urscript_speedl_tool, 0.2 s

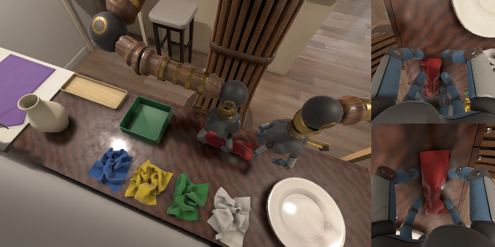R 148 685 305, 2 100 -1, 93 -1 37, 99, tips 0 -60 179, 59 0 179, 0 60 179, -59 0 179. L 334 641 225, -1 100 1, 39 1 -92, 68, tips 0 44 179, 44 0 179, 0 -44 179, -44 0 179. Base. Camera 745, 2 88 47, 100 -2 0

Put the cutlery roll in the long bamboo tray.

speedl(in_tool([0.031, -0.033, -0.017, -0.04, -0.03, 0.00]), a=5) # right
rq_move(125) # right
set_thumb([0.000, 0.000, 0.000]) # right
set_index([0.000, 0.000, 0.000]) # right
set_middle([0.000, 0.000, 0.000]) # right
set_ring([0.000, 0.000, 0.000]) # right
speedl(in_tool([-0.049, -0.044, 0.032, 0.03, -0.03, 0.05]), a=5) # left
rq_move(158) # left
set_thumb([0.000, 0.015, 0.000]) # left
set_index([0.015, 0.000, 0.000]) # left
set_middle([0.000, -0.011, 0.000]) # left
set_ring([-0.014, 0.000, 0.000]) # left
set_base([0.000, 0.000, 0.00])
